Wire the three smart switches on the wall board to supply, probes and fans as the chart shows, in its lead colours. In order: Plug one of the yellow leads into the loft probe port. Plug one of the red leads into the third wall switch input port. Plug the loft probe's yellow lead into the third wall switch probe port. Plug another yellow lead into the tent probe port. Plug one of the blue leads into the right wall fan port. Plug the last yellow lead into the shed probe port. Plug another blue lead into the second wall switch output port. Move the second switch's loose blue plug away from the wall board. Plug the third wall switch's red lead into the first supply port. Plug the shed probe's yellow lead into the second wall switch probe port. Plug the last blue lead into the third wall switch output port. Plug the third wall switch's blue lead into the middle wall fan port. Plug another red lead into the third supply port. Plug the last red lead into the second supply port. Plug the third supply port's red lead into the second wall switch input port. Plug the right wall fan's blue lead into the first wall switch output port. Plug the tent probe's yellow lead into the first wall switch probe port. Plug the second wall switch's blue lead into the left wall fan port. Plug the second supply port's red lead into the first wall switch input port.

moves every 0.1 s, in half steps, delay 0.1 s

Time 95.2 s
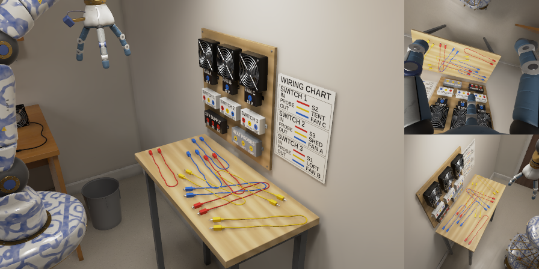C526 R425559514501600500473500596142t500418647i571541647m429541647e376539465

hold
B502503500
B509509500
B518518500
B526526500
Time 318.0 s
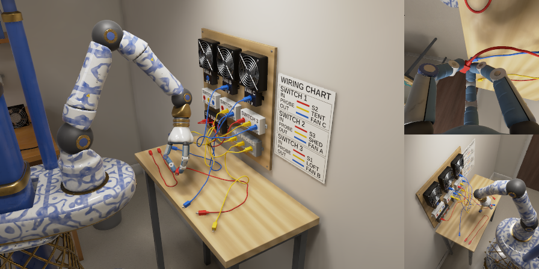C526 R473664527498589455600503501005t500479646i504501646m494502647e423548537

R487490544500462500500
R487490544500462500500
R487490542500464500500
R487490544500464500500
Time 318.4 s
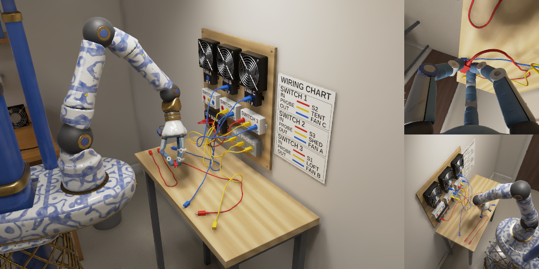C526 R470661536511589456595503530005t500479646i504501646m494502647e416546536

R485490542500462500500
R485490544502462500500
R485492544502464500500
R485492546500464500500
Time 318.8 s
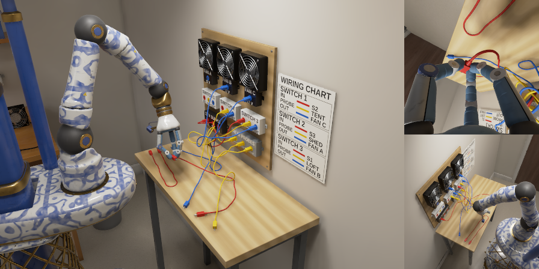C526 R467659546524589461583502556005t500479646i504501646m494502647e411544535

R485490546500462500500
R485490546500462500500
R487490544500462500500
R487492544500462502500
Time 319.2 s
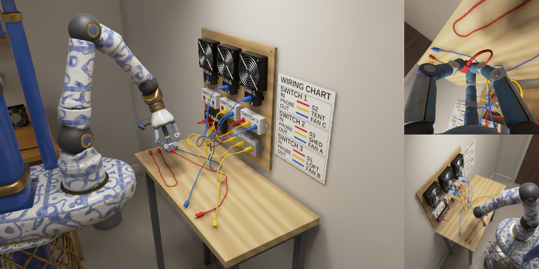C526 R465657557534589469564502577005t500479646i504501646m494502647e407543533

R489490543500464502500
R493490542502464500500
R495490542502462500500
R496490540500462500500
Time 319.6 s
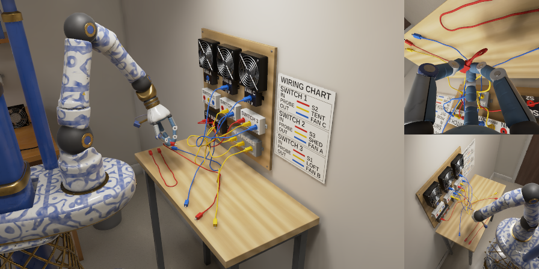C526 R463655567541589480539502592005t500479646i504501646m494502647e405542532

R499488541500462500500
R499488543502462500500
R503488542502462500500
R505490542500462500500
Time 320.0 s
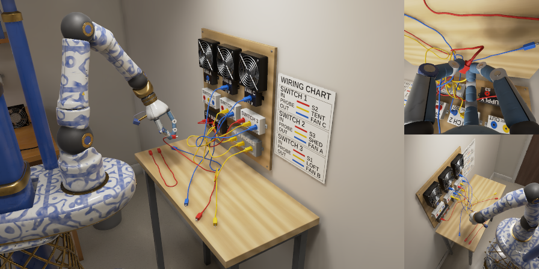C526 R463653576545589493511502599005t500479646i504501646m494502647e404541530

R509490543500464500500
R513488542502464500500
R523486542502462500500
R534486542500462500500
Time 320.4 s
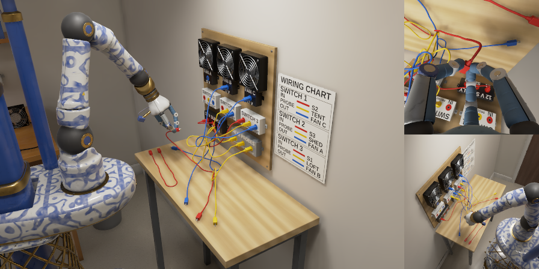C526 R466650586546589506482502598005t500479646i504501646m494502647e405541530

R550486542500466500500t500524487i470483472m534482470
R565486543502468500500
R570488540502474500500
R565490535502482500500t500527484i467482467m536480464
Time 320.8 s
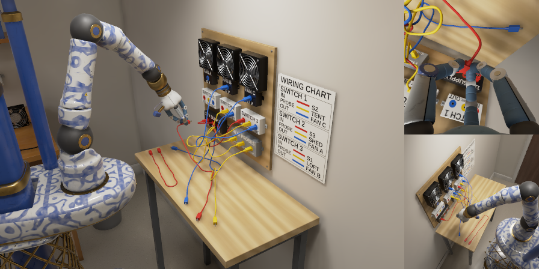C526 R479647596543589516460502592005t500479646i504501646m495502647e412544534

R556492531502488500500t500530482i464480462m539479459
R542494524502492500500i465480464m538479461
R523496511t500526486i467482469m535481466
R507498503t500522488i471484475m532483472
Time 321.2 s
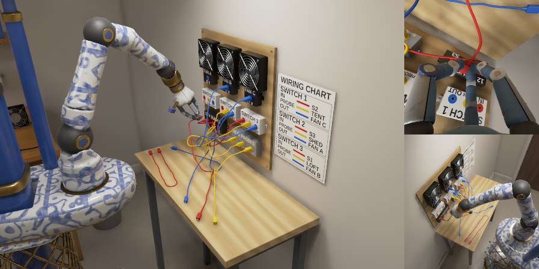C526 R488646601541589520454502589004t500479646i504501646m495502647e419546536

hold
hold
R518500506498500502500
R536500515497498503500
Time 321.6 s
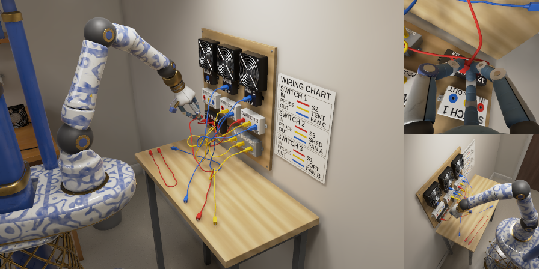C526 R489646602541589519454502589005t500479646i504501646m495502647e420547537

R544508515497498505500
R541518510497500505500
R535530501497500505500
R523540493497498505500
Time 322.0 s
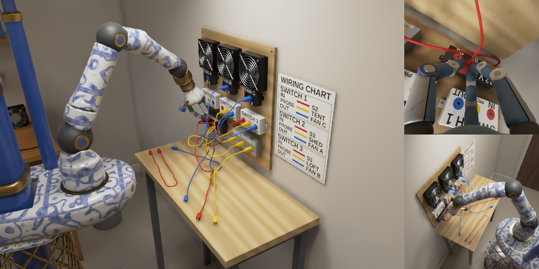C526 R498650604537591517453503588005t500479646i504501646m495502647e429552540

R512542487499498504500
R505540485499498504500
R501534485499500504500
R497524488498500502500
